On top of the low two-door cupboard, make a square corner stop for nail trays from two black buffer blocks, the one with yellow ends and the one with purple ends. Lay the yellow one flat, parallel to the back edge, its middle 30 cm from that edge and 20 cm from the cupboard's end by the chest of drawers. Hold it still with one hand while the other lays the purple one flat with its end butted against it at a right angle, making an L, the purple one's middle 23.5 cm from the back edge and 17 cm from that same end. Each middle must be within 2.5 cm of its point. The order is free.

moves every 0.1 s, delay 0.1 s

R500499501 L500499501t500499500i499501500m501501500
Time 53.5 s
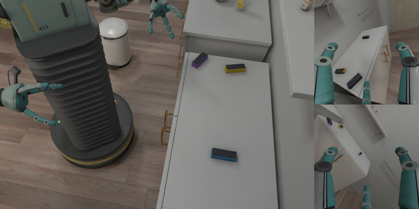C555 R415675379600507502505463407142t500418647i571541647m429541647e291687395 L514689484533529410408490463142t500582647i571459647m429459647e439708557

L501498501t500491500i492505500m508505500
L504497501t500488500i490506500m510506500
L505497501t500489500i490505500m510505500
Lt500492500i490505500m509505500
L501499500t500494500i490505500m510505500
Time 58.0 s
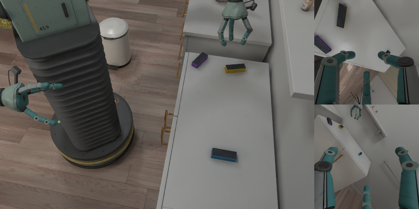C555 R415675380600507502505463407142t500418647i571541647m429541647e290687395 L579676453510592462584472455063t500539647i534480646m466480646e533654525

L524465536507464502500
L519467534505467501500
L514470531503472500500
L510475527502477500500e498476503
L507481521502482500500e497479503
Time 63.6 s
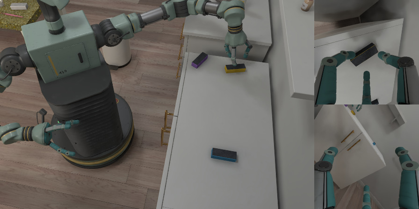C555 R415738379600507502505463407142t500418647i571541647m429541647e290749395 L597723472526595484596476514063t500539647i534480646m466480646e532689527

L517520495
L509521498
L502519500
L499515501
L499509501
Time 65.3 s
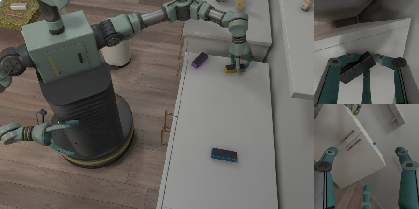C555 R416738379600507502505463407142t500418647i571541647m429541647e290749395 L604735470527595484596476515040t500527646i524486646m475486646e533690523

Lm504502499
L498496500
L498494500
L498489501
L498484501
L498478501
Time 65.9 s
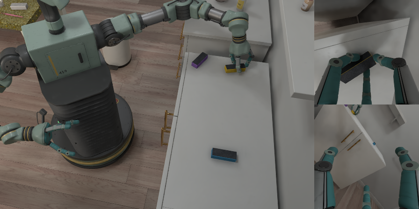C555 R415738379600507502505463407142t500418647i571541647m429541647e290749395 L604733470527595483596476515037t500526647i523486647m477486646e533690523

L499474501
L499477501
L498482501
L498490501
hold
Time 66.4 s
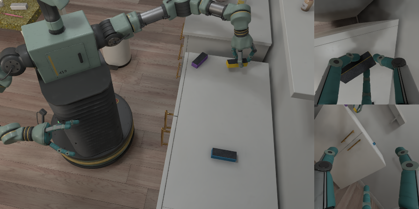C555 R415738379600507502505463407142t500418647i571541647m429541647e290749395 L603725470527595484596476515037t500526647i523486647m477486646e533684521

hold
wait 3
L498497500
L497497500
hold
hold
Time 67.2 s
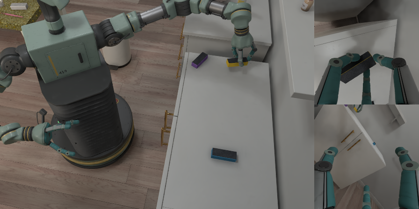C555 R415738379600507502505463407142t500418647i571541647m429541647e290749395 L603723470527595484596476515037t500526647i523486647m477486646e532683521

hold
L497498500500499500500
L494497499500497500500
L489497497500494500500m503503499e500506503
L485496495500490500500
L479496492500486500500
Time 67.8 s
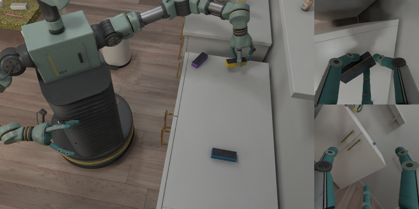C555 R415738379600507502505463407142t500418647i571541647m429541647e290749395 L601723470527595485595476520037t500526647i523486647m476487646e532683522

L474494490500483500500
L470494489500480501500
L468495488500479501500
L467496488501478501500
L467496487501478500500
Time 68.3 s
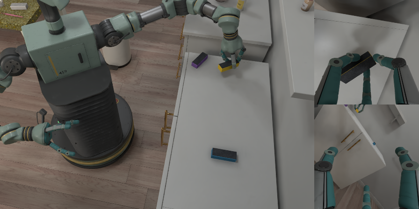C555 R415738379600507502505463407142t500418647i571541647m429541647e290750395 L590722465530595493586476545037t500526647i523487647m476487647e532684524

L467496487501478500500
L467497487500478501500
L467498487500479501500
L468499488500478501500
L468500487500478500500e501490486
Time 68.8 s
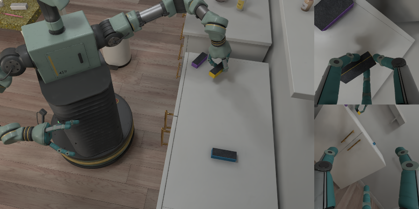C555 R415738379600507502505463407142t500418647i571541647m429541647e290750395 L575721459530595505566476571037t500526647i523487647m476487647e531679521

L468502488500478500500
R501498502500500498500 L468504487500478501500
R504498503499500497500 L469507488500478501500
R511497506499500493500 L472512489500479501500
R518495510498500490500 L477516491500480500500
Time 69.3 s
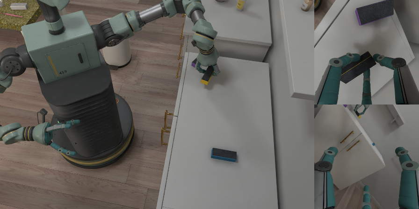C555 R416738380600505502504462408142t500418647i571541647m429541647e291751395 L561723454526595515538476589037t500526647i523487647m476487647e532674514

R529492515496500486500 L484519494500482501500
R539490519493500483500 L490518497499485501500
R548488523491501481500e565558516 L495516499499489501500
R553487526490502481500e573556520 L498513500499493500500
R555485528489503482500e577549522 L499510500500496500500
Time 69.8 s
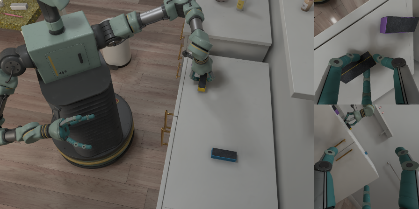C555 R432733387598482503494454411142t500418647i571541647m429541647e308769398 L556732452521596521516476596037t500526647i523487647m476487647e533675510

R556485527487503483500e576536519 L499508501
R557484527486504485500e574526516 L499504501
R554485526486504488500
R537489519490503492500e541503498
Re515494488
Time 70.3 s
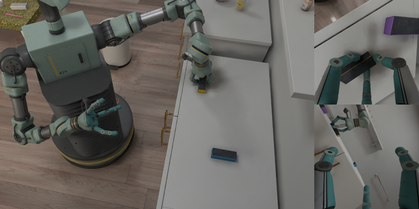C555 R458727399592460504477440423142t500418647i571541647m429541647e341785406 L556735452520596521514476596037t500526647i523487647m476487646e534677509

Re497490482
Re494491484
Re495492486
Re496493489 Li497503498
Re497493490
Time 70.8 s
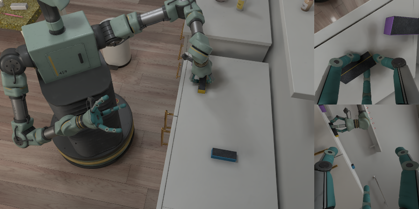C555 R460726400591458504476439425142t500418647i571541647m429541647e344782401 L556735452520596521514476596037t500526647i523487647m476487646e534677509

hold
R499499501e499495493 Li498502499m503502499
R513496507496501498500e516499497 Lt500499500i499501500m501501500
R533490516490503495500e540502502 Lt500501500i500499500m499500500
R550485524485504494500 Lt500502500i502499500m498499500
